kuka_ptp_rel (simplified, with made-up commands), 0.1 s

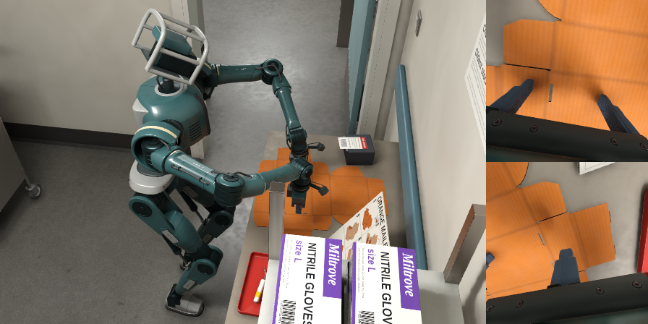R joints 93 30 -107 82 -85 75 -130, 524 -153 84, 0 0 -100, 2 -100 0, 0. L joints 89 23 -115 87 -100 60 -111, 519 101 16, 18 0 -98, 2 -100 0, 110. Torso joints 366. Base. Camera 606 -1357 1410, -17 72 -67, 98 20 -3

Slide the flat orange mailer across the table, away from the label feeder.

R: GRIP(0.3)
L: GRIP(110.0)
